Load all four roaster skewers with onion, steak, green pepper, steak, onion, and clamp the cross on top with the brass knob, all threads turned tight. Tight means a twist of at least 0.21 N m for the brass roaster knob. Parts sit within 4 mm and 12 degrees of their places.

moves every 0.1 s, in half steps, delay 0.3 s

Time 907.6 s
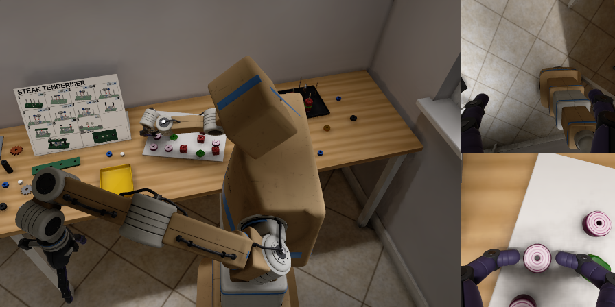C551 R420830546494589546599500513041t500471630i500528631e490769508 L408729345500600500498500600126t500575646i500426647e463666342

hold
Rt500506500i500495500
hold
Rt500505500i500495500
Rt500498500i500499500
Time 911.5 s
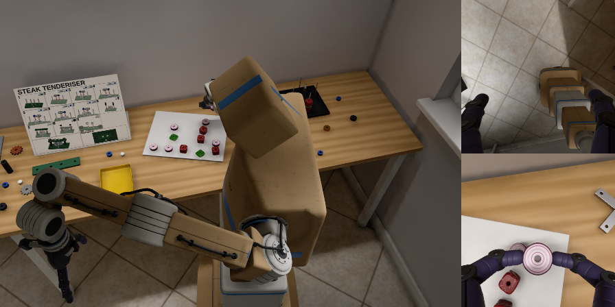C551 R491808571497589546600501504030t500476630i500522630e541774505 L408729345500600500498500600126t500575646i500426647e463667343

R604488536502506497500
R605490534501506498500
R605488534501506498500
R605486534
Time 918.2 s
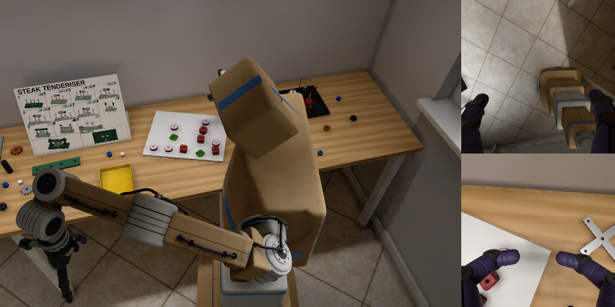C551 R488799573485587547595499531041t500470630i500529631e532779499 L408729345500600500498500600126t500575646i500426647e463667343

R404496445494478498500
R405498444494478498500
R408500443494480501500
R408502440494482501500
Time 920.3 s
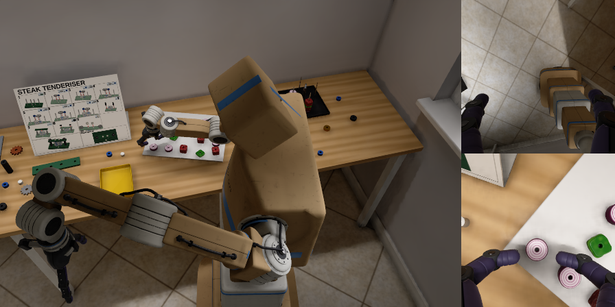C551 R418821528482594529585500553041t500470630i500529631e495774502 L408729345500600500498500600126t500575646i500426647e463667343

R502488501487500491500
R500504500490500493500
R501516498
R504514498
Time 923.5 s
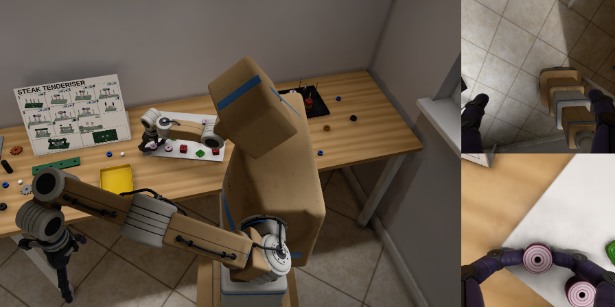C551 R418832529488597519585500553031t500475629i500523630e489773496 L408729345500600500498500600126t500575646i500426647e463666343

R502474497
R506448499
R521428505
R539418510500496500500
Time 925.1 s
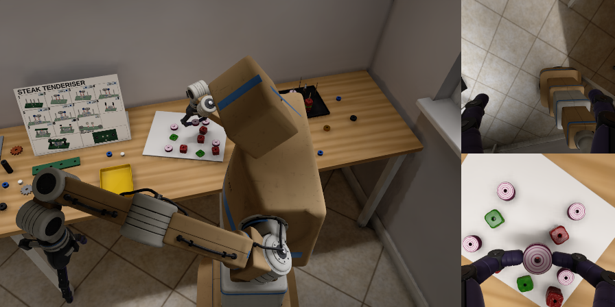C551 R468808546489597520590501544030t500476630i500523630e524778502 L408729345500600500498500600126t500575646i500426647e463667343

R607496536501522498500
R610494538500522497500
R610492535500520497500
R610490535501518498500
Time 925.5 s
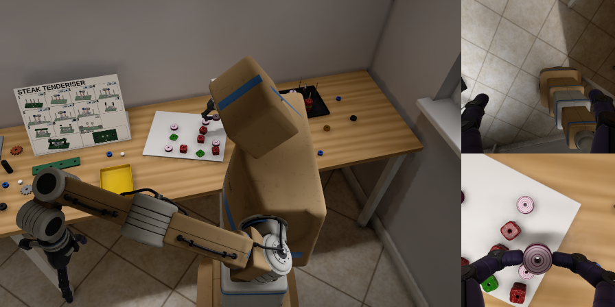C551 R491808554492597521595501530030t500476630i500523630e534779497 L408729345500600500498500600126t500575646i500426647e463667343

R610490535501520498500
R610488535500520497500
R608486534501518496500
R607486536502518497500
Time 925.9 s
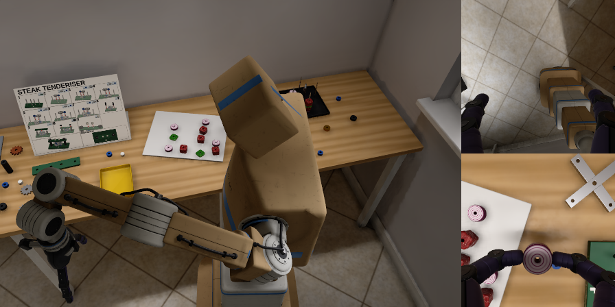C551 R514807562495597522599502516030t500476630i500523630e537778494 L408729345500600500498500600126t500575646i500426647e463667343

R610484535501516498500
R608484534500516497500
R608484534500516497500
R610484535500514497500
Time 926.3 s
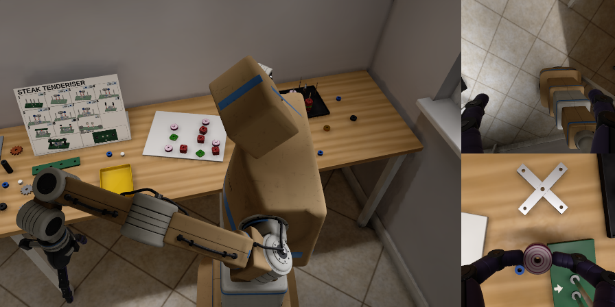C551 R536804570498597523600501503030t500476630i500523630e539777499 L408729345500600500498500600126t500575646i500426647e463667343

R608486534501510498500
R611488533501508498500
R611492533500506497500
R611494533500504497500
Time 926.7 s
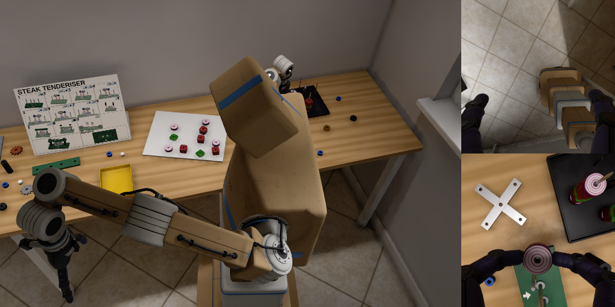C551 R562801579500597522600501492030t500476630i500523630e543771511 L408729345500600500498500600126t500575646i500426647e463667343

R609496532
R601498529
R583498524502498497500
R561498518
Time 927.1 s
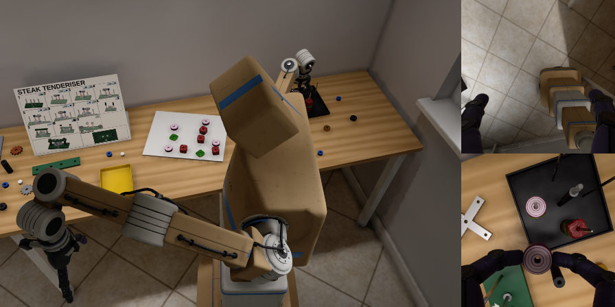C551 R585800587501598522599502489030t500476630i500523630e547761524 L408730345500600500498500600126t500575646i500426647e463667343

R533500508501498496500
hold
hold
hold
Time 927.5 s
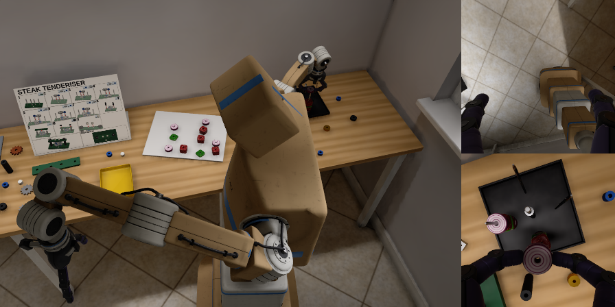C551 R597800591501597522600501491030t500476630i500523630e551753530 L408730345500600500498500600126t500575646i500426647e463667343

hold
hold
R502498497
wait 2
R501498498
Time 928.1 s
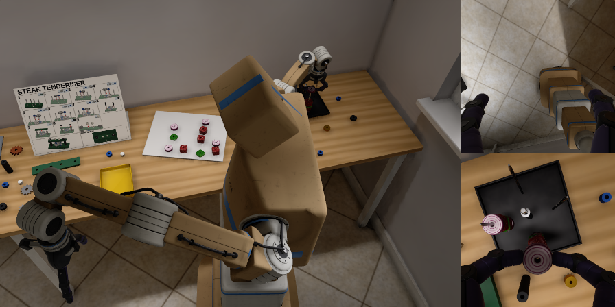C551 R598800591502597522600500491030t500476630i500523630e552752531 L408730345500600500498500600126t500575646i500426647e463667343

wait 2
R501500498
R501502498
R502508497
R502512497
R501518498
R501524498
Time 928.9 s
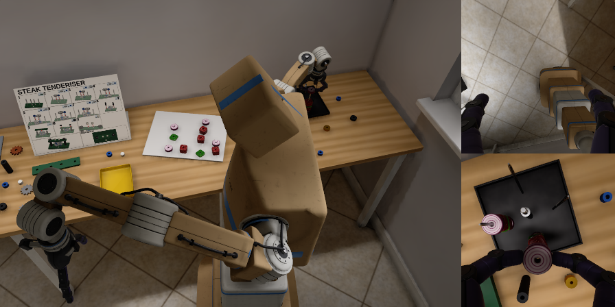C551 R598801591502597522600500491030t500476630i500523630e552752531 L408730345500600500498500600126t500575646i500426647e463667343

R503534500
R502544497
R502538497
R502528497t500505498i500494498
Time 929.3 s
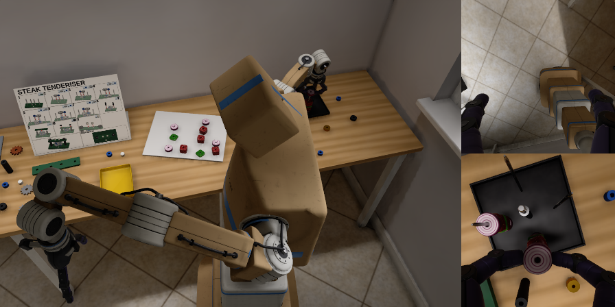C551 R598806591502597522600500491030t500476630i500523630e551753531 L408730345500600500498500600126t500575646i500426647e463667343

R501514498t500502500i500498500
Rt500499500i500501500
Rt500496500i500503500
Rt500495500i500503499
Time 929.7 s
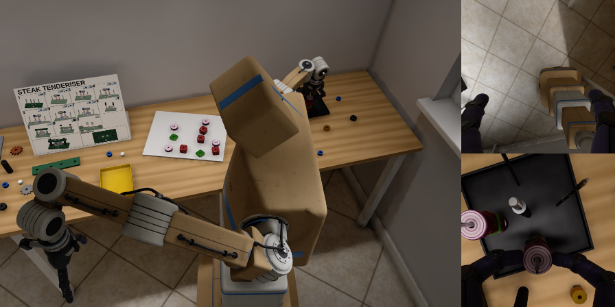C551 R598814591502597522600500491030t500476630i500523630e550753531 L408730345500600500498500600126t500575646i500426647e463667343

Rt500497500
Rt500499500i500502500
hold
Ri500502501
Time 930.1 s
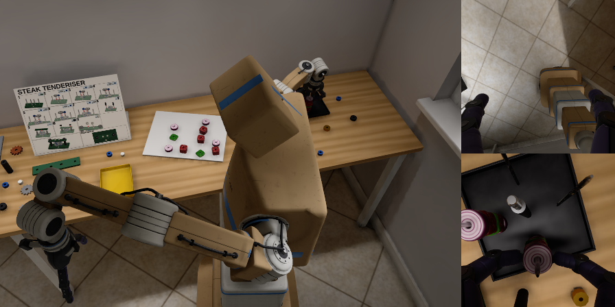C551 R598815591502597522600500491038t500471630i500526630e550753531 L408730345500600500498500600126t500575646i500426647e463667343

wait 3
R501478498t500501500i500499500
R500454497
R496432492502498501500
R484426484504498501500
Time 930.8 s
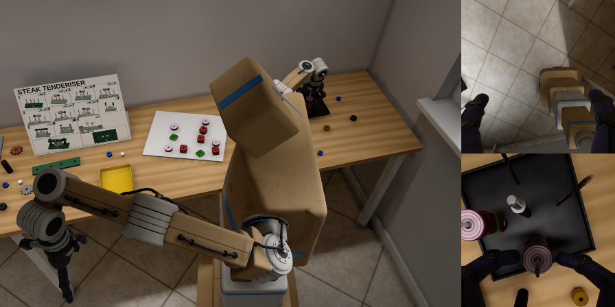C551 R598813591502597522600500491040t500471630i500528631e550753531 L408730345500600500498500600126t500575646i500426647e463667343

R457444467509494501500
R431470452512490501500
R417490444514490500500
R414498445513488502500
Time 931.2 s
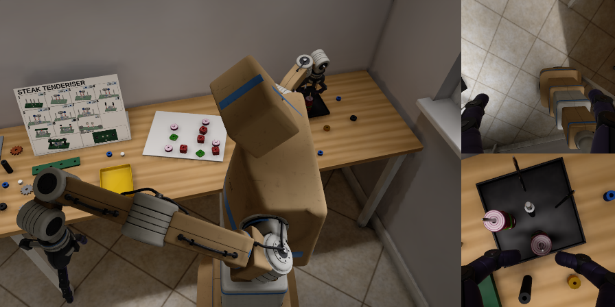C551 R595800589503597525600499492039t500472630i500528631e550755529 L408730345500600500498500600126t500575646i500426647e463667343

R415498448512486504500
R411498450510484502500
R409500459508482503500
R406500466508478503500
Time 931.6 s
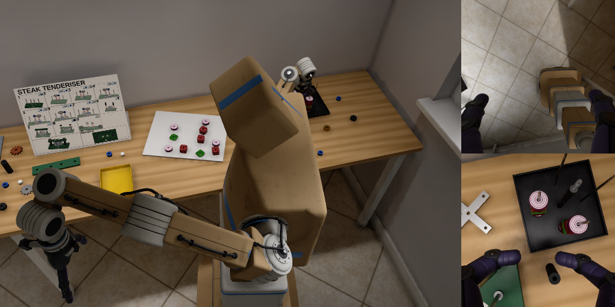C551 R574798576500593537600499501039t500472630i500527631e538773510 L408730345500600500498500600126t500575646i500426647e463667343

R406498471511476505500
R410498476514476505500
R421500505517476504500
R432500535518476505500
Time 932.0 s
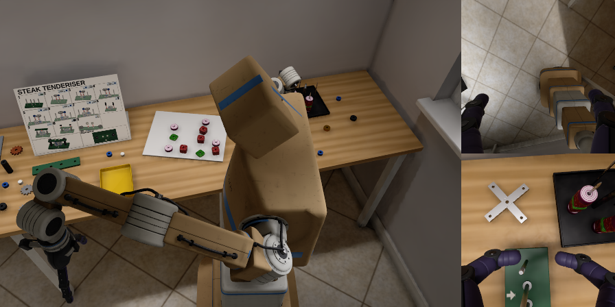C551 R553798569493590543599500517039t500472630i500527631e526779498 L408729345500600500498500600126t500575646i500426647e463667343

R454498546514480508500
R471496538509486504500
R488496521506494502500
hold
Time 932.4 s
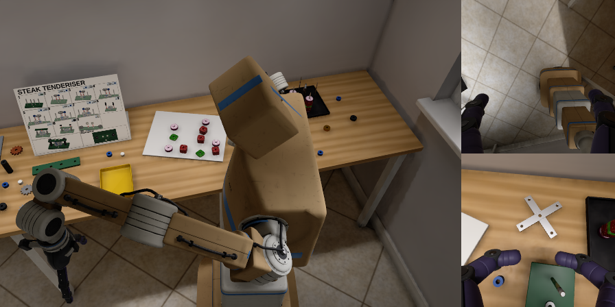C551 R538798575482584551594500533039t500472630i500527631e512778500 L408730345500600500498500600126t500575646i500426647e463667343

hold
hold
L504498498
R501490498e494490501 L504490498e500492500
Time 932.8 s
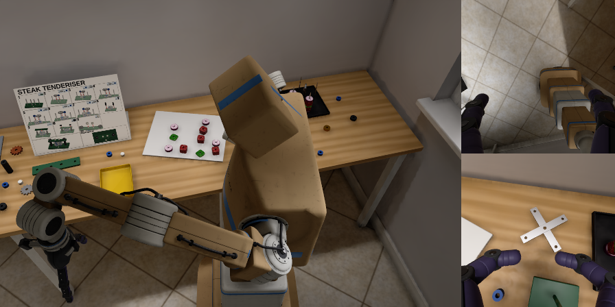C551 R536798577480582553593500535039t500472630i500527631e510777503 L408729345500600500498500600126t500575646i500426647e463667343

R501478498e492478501 L504478498e500480500
R503474500e492474501 L504474498e500478500
R503482500e494482501 L504484498e499486502
R501492498e496494499 Le497498500
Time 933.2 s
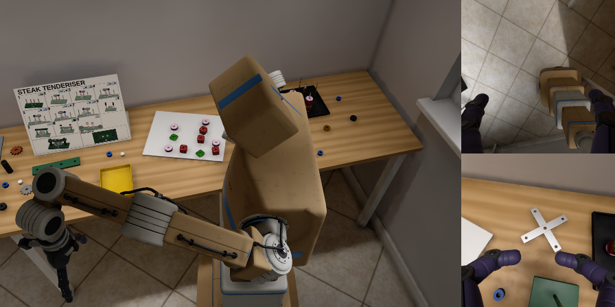C551 R536796577480582553594500535039t500472630i500527631e509775503 L408727345500600500498500600126t500575646i500426647e463664342

Re498500499
hold
hold
hold
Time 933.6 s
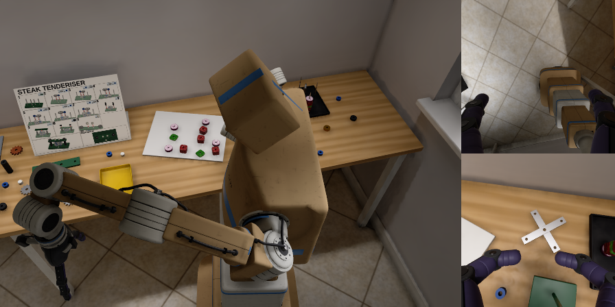C551 R536794578480582553594500535039t500472630i500527631e508773503 L408726345500600500498500600126t500575646i500426647e463662342

B495500502
B482499506
B467498511
B456498515
B453498516
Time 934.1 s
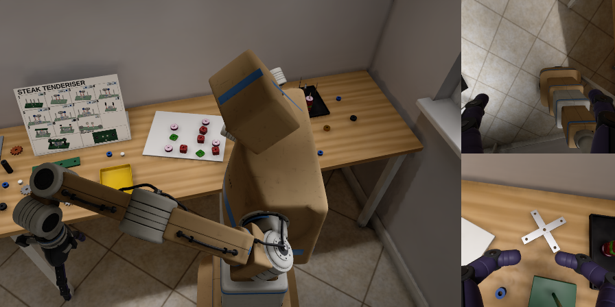C551 R536794578480582553593500536039t500472630i500527631e511773503 L409726344501600500498500600126t500575646i500426647e468662342

B460498513
B472499509
B487499504
B489494501
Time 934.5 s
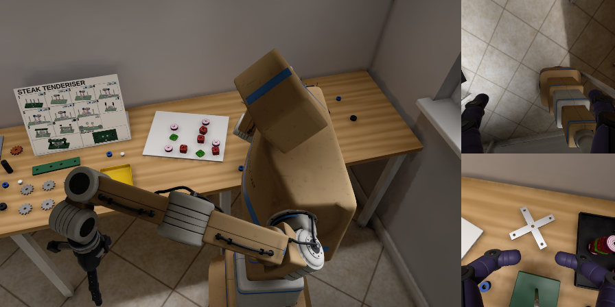C551 R550794579477582552592500540039t500472630i500527631e525773504 L433724341500600500493500600126t500575646i500426647e489662341

B481486499
B470480499
B464476500
R512502504499500502500 B464476500
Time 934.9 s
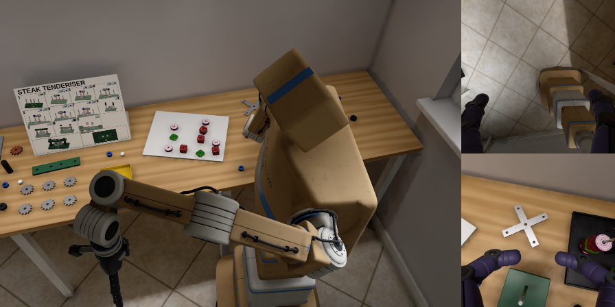C551 R552794580477582552591499541039t500472630i500527631e529773505 L437726340501600500492500600126t500575646i500426647e493663342

B468478499
B477484499
B488492500
hold
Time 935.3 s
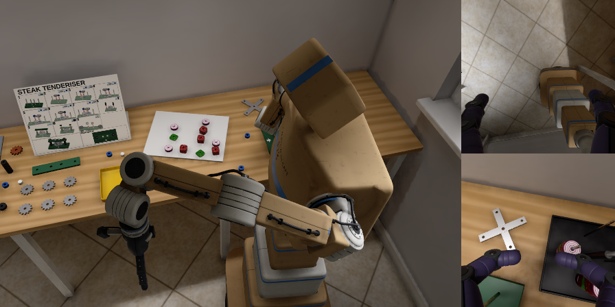C551 R569794594477582552591501540039t500472630i500527631e546773518 L455724354500600500493500600126t500575646i500426647e510662355

R499494494
hold
hold
hold
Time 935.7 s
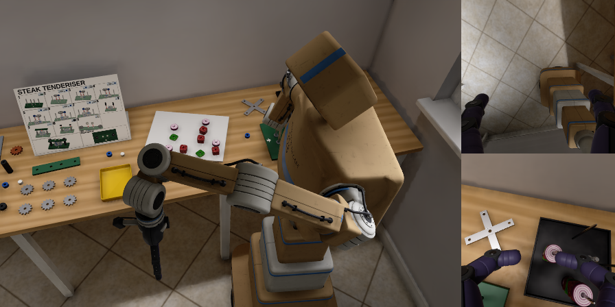C551 R572794596477582552591500541039t500472630i500527631e549773520 L457726356500600500492500600126t500575646i500426647e513663357

hold
hold
hold
Rt500496504i500504504 L504498498
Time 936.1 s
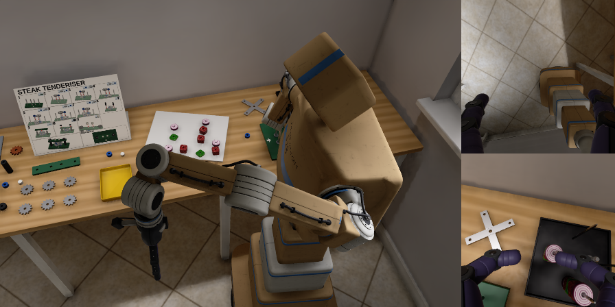C551 R573794597477583552591500540039t500472630i500527631e549773521 L458725357500600500493500600126t500575646i500426647e513662358

Rt500489511i500516513
Rt500468517i500533516
Rt500461511i500535511
Rt500472504i500528503
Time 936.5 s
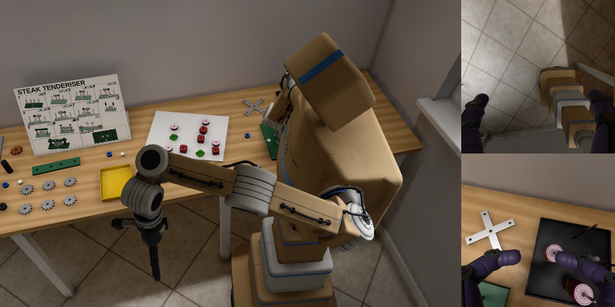C551 R572794596477582552591500541041t500471631i500529632e549773520 L457725357500600500492500600126t500575646i500426647e513662358

Rt500487499
Rt500494499i500506499
hold
R501498498t500501500i500497500
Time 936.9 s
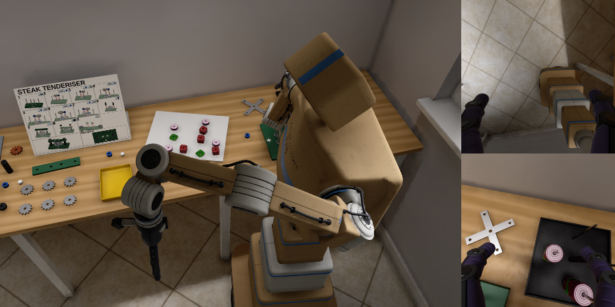C551 R573794596477582552591500540120t500431647i500568648e549773520 L457725357500600500493500600126t500575646i500426647e513662358

R487502491500502500500t500513500i500488500
R466506479498504499500
R442512467498504499500t500510499i500490499
R423516456496502499500t500506499i500490499
